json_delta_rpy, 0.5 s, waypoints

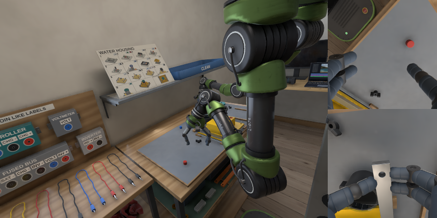R 650 -320 75, -8 2 -100, 0 -100 -2, 16, tips 0 -16 128, 12 17 130, -12 17 130. L 363 136 136, 0 0 -100, 77 64 0, 76, tips 0 47 145, 12 -47 147, -12 -46 147. Base. Camera -73 655 586, 74 -58 -35, -65 -74 -16

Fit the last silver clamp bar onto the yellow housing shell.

{"right": {"position": {"x": -10.9, "y": 0.0, "z": 1.1}, "rotation": {"roll": -0.1, "pitch": 0.1, "yaw": 0.0}, "grip": 0.01, "thumb": {"thumb_x": 0.0, "thumb_y": 15.8, "thumb_z": -7.9}, "index": {"index_x": 0.0, "index_y": -18.1, "index_z": -11.0}, "middle": {"middle_x": 0.0, "middle_y": -17.0, "middle_z": -12.0}}, "left": {"position": {"x": 0.4, "y": 0.3, "z": 107.5}, "rotation": {"roll": -0.1, "pitch": 0.0, "yaw": 0.0}, "grip": 0.60, "thumb": {"thumb_x": 0.0, "thumb_y": 0.1, "thumb_z": -0.5}, "index": {"index_x": 0.0, "index_y": 0.8, "index_z": 0.0}, "middle": {"middle_x": 0.0, "middle_y": 0.4, "middle_z": 0.0}}}
